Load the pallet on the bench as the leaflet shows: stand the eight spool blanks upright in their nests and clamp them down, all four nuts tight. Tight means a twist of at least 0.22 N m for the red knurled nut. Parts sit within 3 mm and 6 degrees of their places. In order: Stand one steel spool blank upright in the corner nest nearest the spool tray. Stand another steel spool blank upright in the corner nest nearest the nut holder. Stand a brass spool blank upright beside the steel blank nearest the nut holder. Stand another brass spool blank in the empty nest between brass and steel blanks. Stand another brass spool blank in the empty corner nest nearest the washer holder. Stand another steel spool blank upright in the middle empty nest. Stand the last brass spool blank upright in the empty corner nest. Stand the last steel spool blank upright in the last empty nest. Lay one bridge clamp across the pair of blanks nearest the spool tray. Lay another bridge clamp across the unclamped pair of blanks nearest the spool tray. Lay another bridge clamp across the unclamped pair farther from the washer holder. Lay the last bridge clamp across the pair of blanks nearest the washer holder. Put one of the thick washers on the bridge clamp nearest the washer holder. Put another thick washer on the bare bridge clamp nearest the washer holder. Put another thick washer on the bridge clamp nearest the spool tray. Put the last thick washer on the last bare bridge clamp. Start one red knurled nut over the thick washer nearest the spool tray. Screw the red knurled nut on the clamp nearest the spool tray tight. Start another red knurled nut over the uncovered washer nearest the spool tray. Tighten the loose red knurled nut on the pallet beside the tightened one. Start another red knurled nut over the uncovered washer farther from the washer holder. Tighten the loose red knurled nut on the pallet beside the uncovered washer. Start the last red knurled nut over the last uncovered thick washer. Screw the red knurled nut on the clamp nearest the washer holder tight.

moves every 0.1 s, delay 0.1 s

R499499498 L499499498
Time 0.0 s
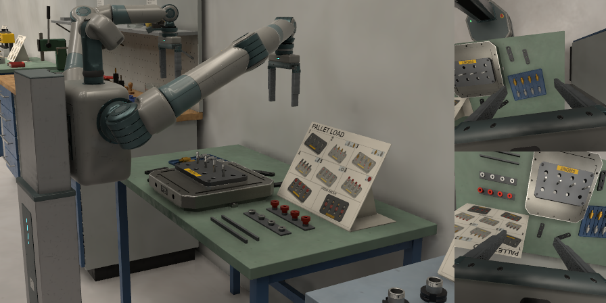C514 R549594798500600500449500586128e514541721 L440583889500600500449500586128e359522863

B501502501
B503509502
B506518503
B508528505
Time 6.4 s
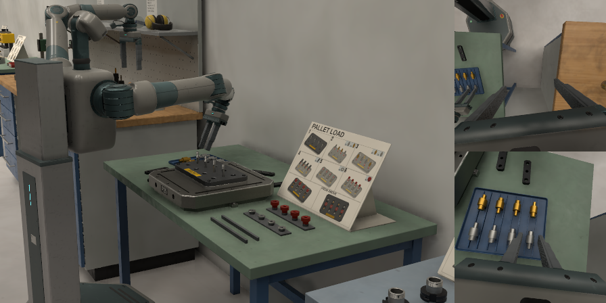C514 R472666921464590475444500583042e483586855 L384583994500600500437500578128e307522957

R501518500
R500516499
R500514499
R500510498
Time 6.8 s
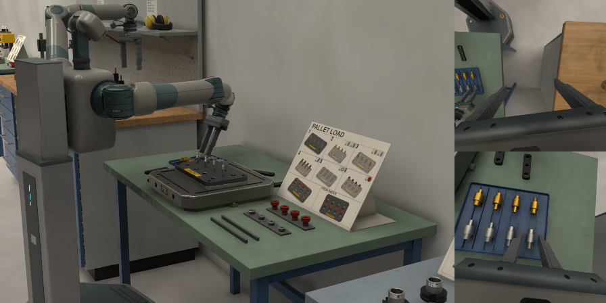C514 R473672921464590475444500583042e482590856 L384583994500600500437500578128e307522957

hold
hold
hold
R499499499500499500460
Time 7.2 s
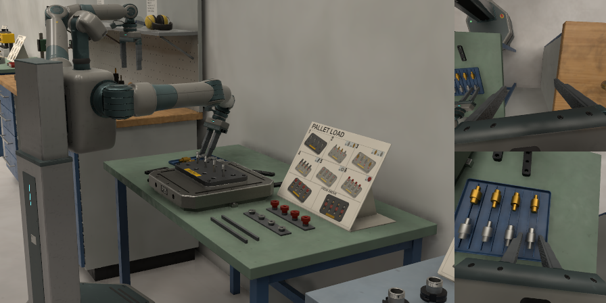C514 R473674921464590475443500582042e482592856 L384583994500600500437500578128e307522957

R499499499500499500460
R499499499500500500464
hold
hold
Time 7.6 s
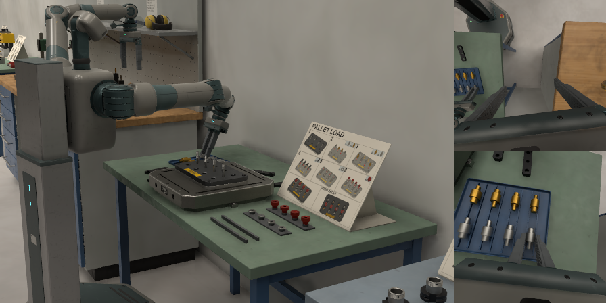C514 R473674922464590475443500582025e481592857 L384583994500600500437500578128e307522957

hold
hold
hold
R500489497501501499500
R500479494502503497500e511478489 Le505501502
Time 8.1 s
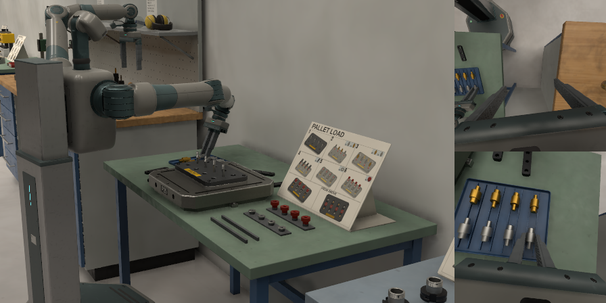C514 R473674922464590475443500582025e482592857 L384583994500600500437500578128e307522957

R501472488505507493500
R502471480507511490500
R503473471508514487500
R502475466508516486500
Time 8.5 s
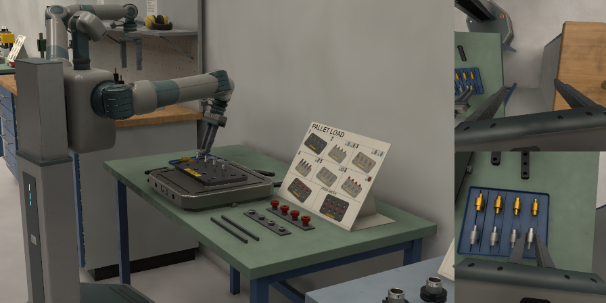C514 R473667918471594482450501587025e488582849 L384583994500600500437500578128e307522957

R502477463508516485500
R501479461507517484500
R501481460507517484500
R502482459506517484500
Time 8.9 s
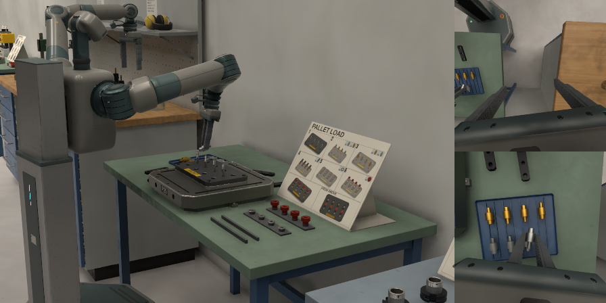C514 R474660907486599495467500594025e496566832 L384583994500600500437500578128e307522957

R502483459505516483500e497453472
R503484459504516483500e491454480
R502484460503517482500
R503485459502517482500
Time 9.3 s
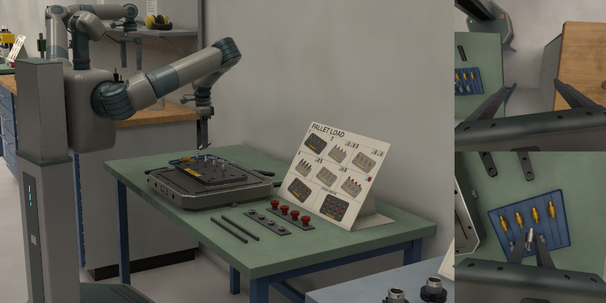C514 R475655894505600501485500599025e496550822 L384583994500600500437500578128e307522957

R503486459501517482500e489473493
R503486458500517482500e491482497
R503487459499517482500
R503487459499517482500
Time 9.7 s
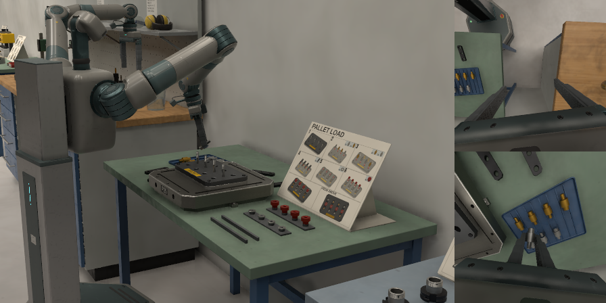C514 R475651881526597499504500600025e492539819 L384583994500600500437500578128e307522957

R503487459498517481500
R503488458497517481500e484487516
R504488458496517481500e489497518
R504489458495517482500
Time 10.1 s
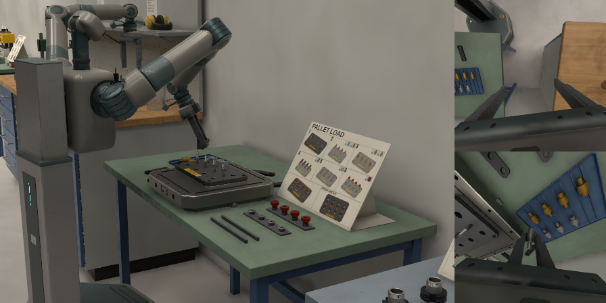C514 R476647868544589490522499597025e487533822 L384583994500600500437500578128e307522957

R504490459494517482500
R503490458493517483500
R503490458492517483500e491508523
R503491458492517483500e496515522
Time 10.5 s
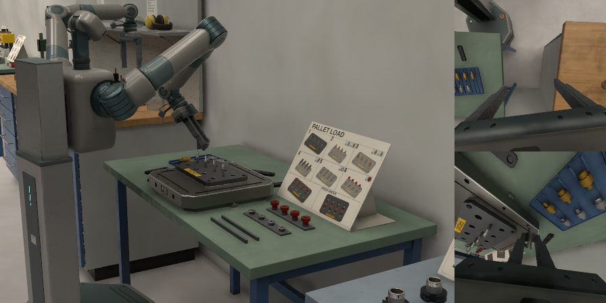C514 R477644855557578475540500592025e483532828 L384583994500600500437500578128e307522957

R503493458491517483500
R503493458490517484500
R503494458489517484500
R503496458489517485500
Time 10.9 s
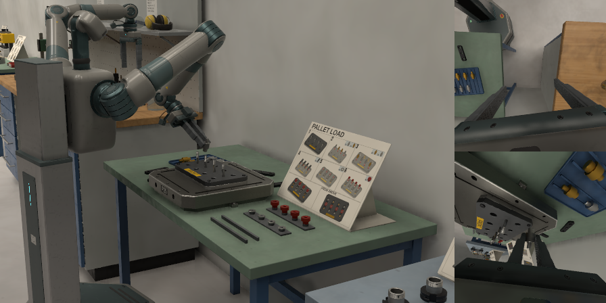C514 R478642842563564456557500582025e481536835 L384583994500600500437500578128e307522957

R503504461489516486500
R502512465489515487500
R501514475492511491500
R500511486
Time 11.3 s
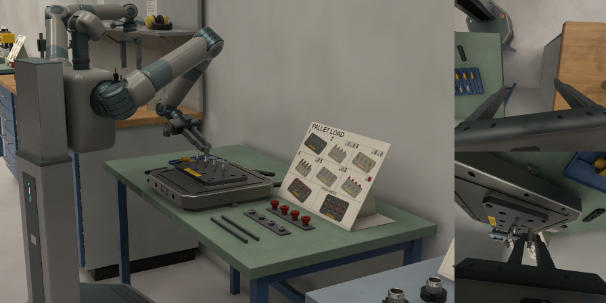C514 R478644830562547438571500571025e480543843 L384583994500600500437500578128e307522957

R500505494
hold
hold
hold
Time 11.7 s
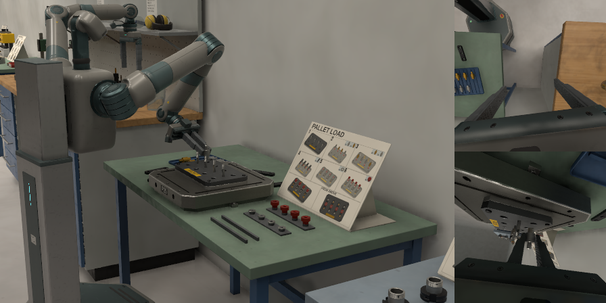C514 R478646828561544434573500568025e480548846 L384583994500600500437500578128e307522957

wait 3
R500500499
hold
hold
R500501501
R500503503
R500506503
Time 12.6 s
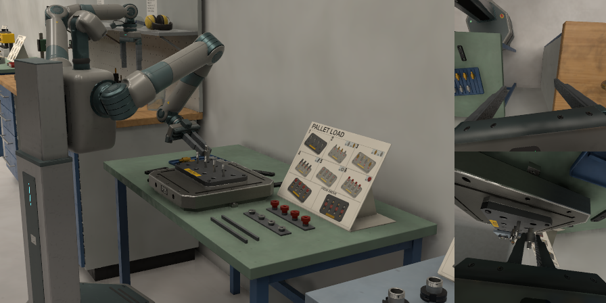C514 R479647828561544434573500568025e480548846 L384583994500600500437500578128e307522957

R500508501
R500510500
R500511499
R500512499
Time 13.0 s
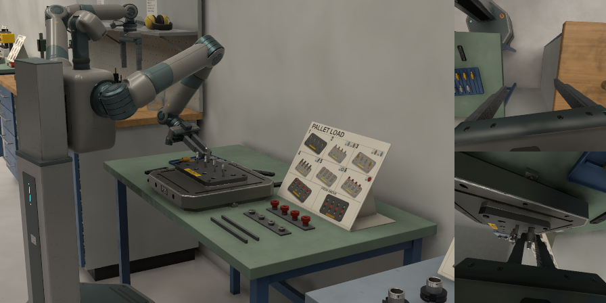C514 R479649829561544434573500568025e480551847 L384583994500600500437500578128e307522957

R500512498
R499509499
hold
hold
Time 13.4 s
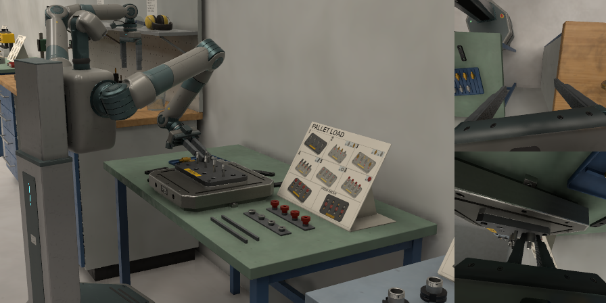C514 R479653829561544434573500568025e481554849 L384583994500600500437500578128e307522957

hold
hold
R500501499500500500511
hold
hold
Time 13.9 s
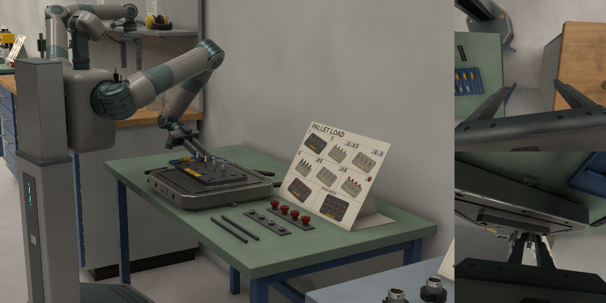C514 R479653829562543434573500568030e480555849 L384583994500600500437500578128e307522957

hold
hold
hold
R499490500501502501500e499488495
R499480503502505501500
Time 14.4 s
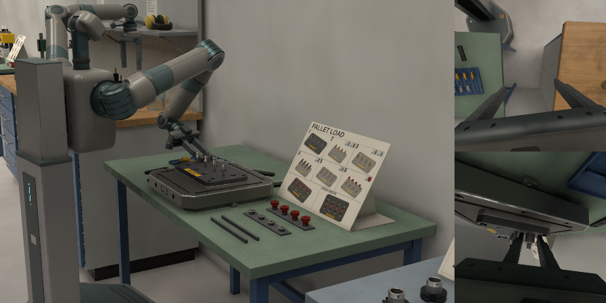C514 R479653829561543434573500568036e480555850 L384583994500600500437500578128e307522957

R500475512503510502500
R500477522504516503500
R500482531505520504500
R500487537506522505500
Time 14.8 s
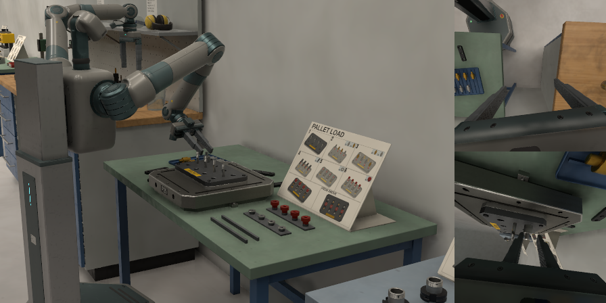C514 R479646834552547429581500559036e481548845 L384583994500600500437500578128e307522957

R500491540507523504500
R500493541507523503503
R500495541507523503500
R500497541508523503500
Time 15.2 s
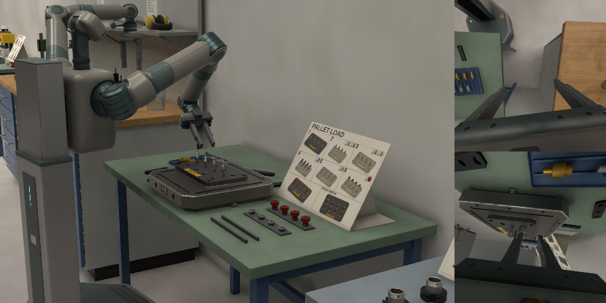C514 R479643847530554422593500536039e482547843 L384583994500600500437500578128e307522957

R501499541508523502500
R501500541508523501500e499515510
R500500541508523501500
R500501541508523500500
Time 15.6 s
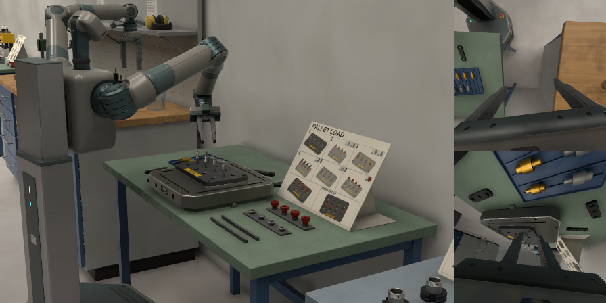C514 R480643861508561422599500511039e483551844 L384583994500600500437500578128e307522957

R500503541508523500500
R500504541508523499503
R500505541508523499500
R500506541508523498500
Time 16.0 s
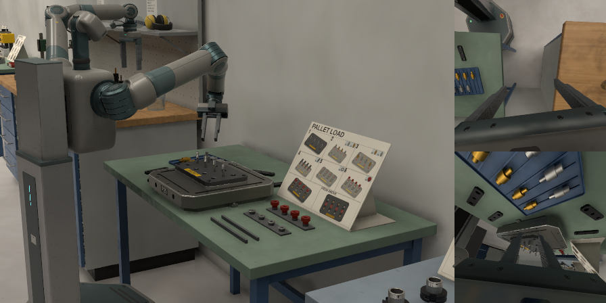C514 R480644874489568427599500484042e483557847 L384583994500600500437500578128e307522957

R500507540508523498500
R500509540508523497500
R500511540507523497500
R500512539507523497500
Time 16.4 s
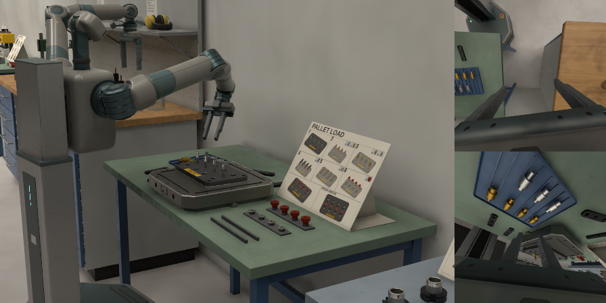C514 R480646888473574438591500460042e483564851 L384583994500600500437500578128e307522957

R499515538507523496500e498530510
R500517537507523495500
R500521534507524495500
R500526531506523495500
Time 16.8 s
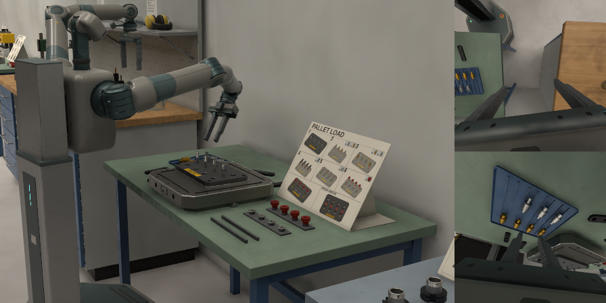C514 R481652901462579452578500437042e482572854 L384583994500600500437500578128e307522957

R500532524506522495500e506526498
R499536517505520495500e510526493
R500529509504515496500e510519492
R500518503
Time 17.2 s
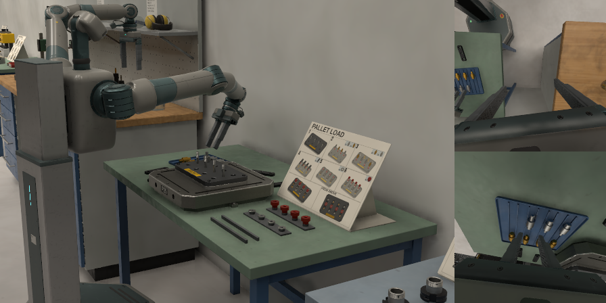C514 R481662909457584466561499421042e483579854 L384583994500600500437500578128e307522957

R500508500
hold
hold
hold
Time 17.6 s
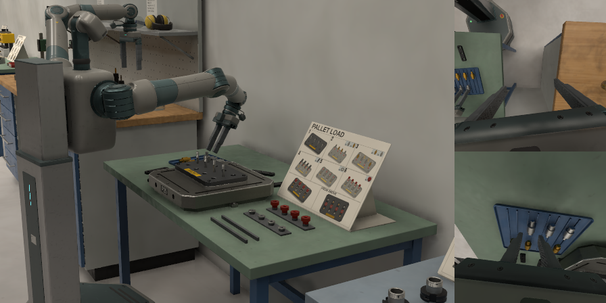C514 R481665910457585470557500418042e485581852 L384583994500600500437500578128e307523957

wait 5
R500506497
R500513497
R500517497
R500517498
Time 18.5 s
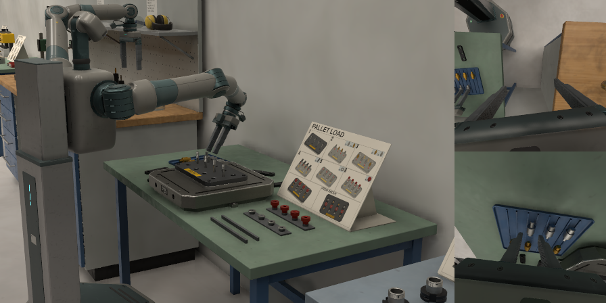C514 R481667909457585470557500418042e485582852 L384583994500600500437500578128e307523957

R500516498
R500514498
R500510499
hold
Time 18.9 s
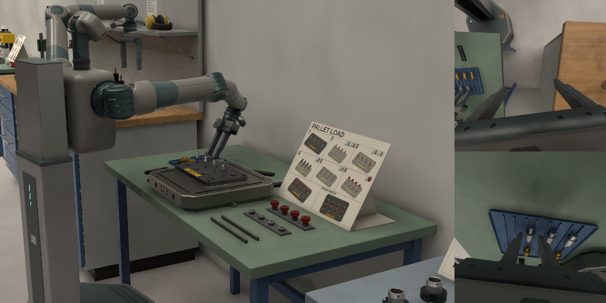C514 R481672909456585470557500418042e485586853 L384583994500600500437500578128e307523957

hold
hold
R499499498500500500460
R499499498500500500460
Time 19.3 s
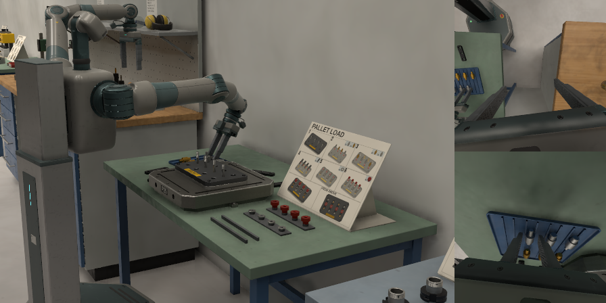C514 R481674909457585470557500418042e485587853 L384583994500600500437500578128e307523957

R500499498500500500464
R500499498
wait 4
R500487496501498499500
R501476493503497497500
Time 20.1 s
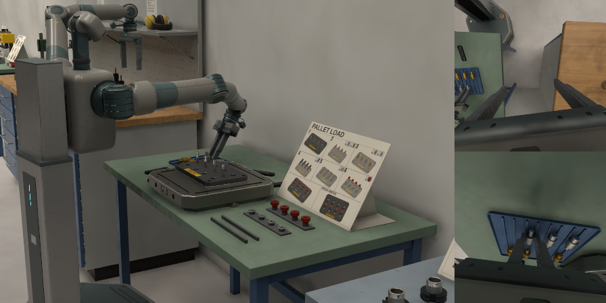C514 R481674909456585470557500418025e485587853 L384583994500600500437500578128e307522957

R503467483505494493500
R505464472508491490500e525451460
R506465461511488488500e530448446
R508468453513486488500e529448438
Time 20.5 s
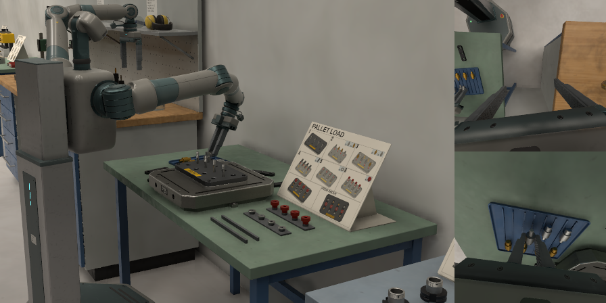C514 R482666905464589471561499421025e489576846 L384583994500600500437500578128e307522957

R509472448514485488500
R509476445514485488500
R510479443514485488500
R510481442515485488500
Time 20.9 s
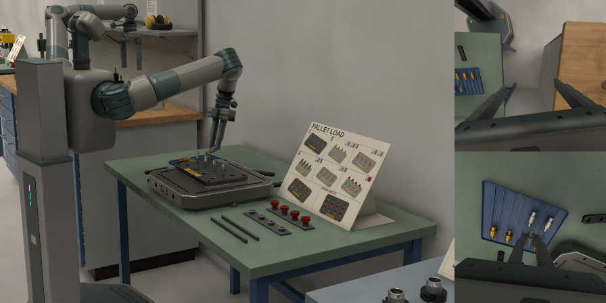C514 R485657890482597481573500432025e498558824 L384583994500600500437500578128e307522957

R510482441516485489500e517482415
R510483441516485490500e516493409
R510484441516485491500
R509486442517485491500e508511400
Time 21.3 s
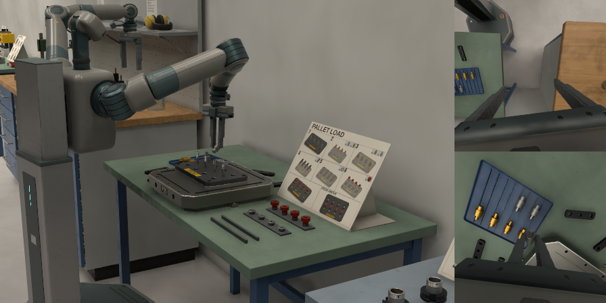C514 R488652871498600496584500445025e503550797 L384583994500600500437500578128e307522957

R509487443517485492500e504525394
R509488443517485493500
R510489443517485493500
R510489443518486494500
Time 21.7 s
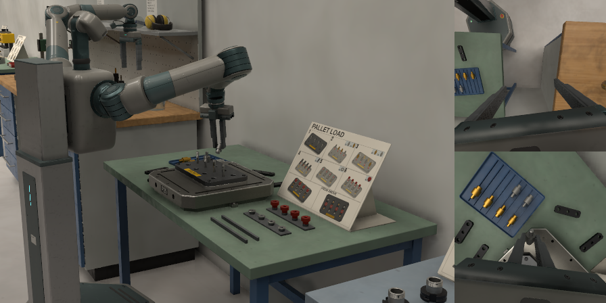C514 R491648853507598516592500460025e504555763 L384583994500600500437500578128e307523957

R510490444518486494500
R509491445518486495500
R509492446517486496500
R509493447517487497500
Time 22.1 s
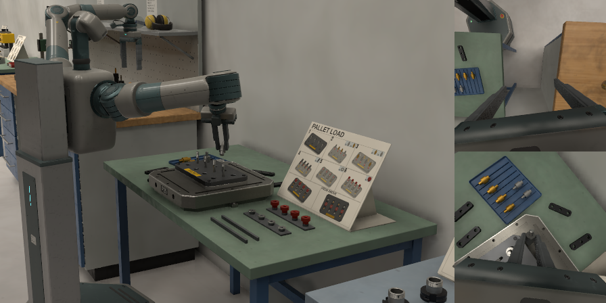C514 R494644835509593537597500476025e493572726 L384583994500600500437500578128e307523957

R509493446518487498500
R510494444519486498500
R511494442519485498500
R511495441519485499500
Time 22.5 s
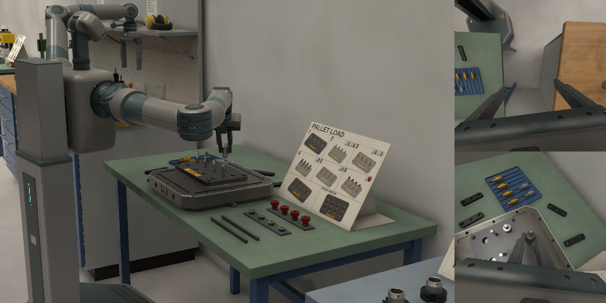C514 R497642817505583555600501490025e471595699 L384583994500600500437500578128e307523957

R511496441519485500500
R511497441520485501500e450544483
R510501443520485502500
R509509447519486502500
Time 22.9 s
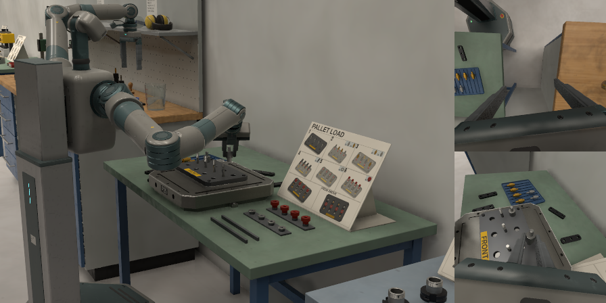C514 R501641798494569572600501507025e449612688 L384583994500600500437500578128e308523957

R507515455516487502500
R505515470511491502500
R502510485
hold
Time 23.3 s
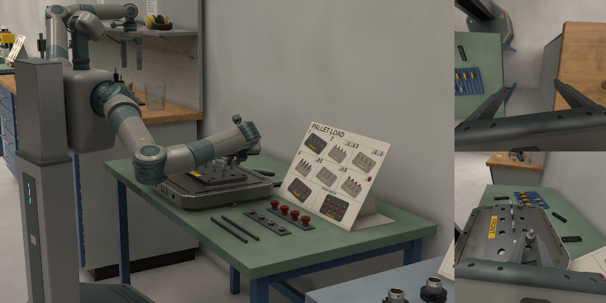C514 R503645783482554582598500521025e441621687 L384583994500600500437500578128e308523957

hold
hold
hold
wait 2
R499499500
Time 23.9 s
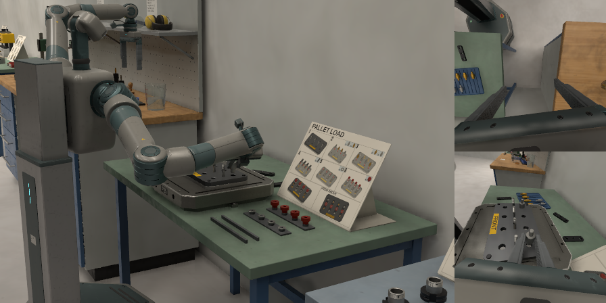C514 R503647782480553583597500523025e442621687 L384583994500600500437500578128e308523957

R499499501
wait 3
R499499501
R499501502e501504502
R499503502
R499506501
